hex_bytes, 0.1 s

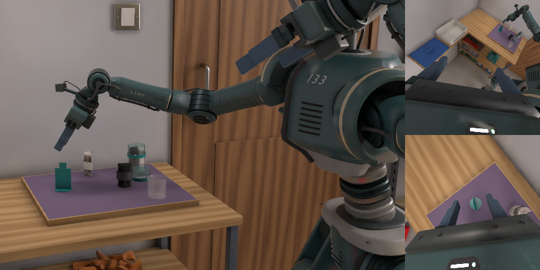R -385 453 1697, -51 86 -1, -1 1 100, 62. L 98 110 903, -66 59 46, 59 2 81, 110. Base. Camera 608, 1 24 97, 100 -3 0

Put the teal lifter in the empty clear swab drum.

7D87F583B800800800707800800800800800800000800800800
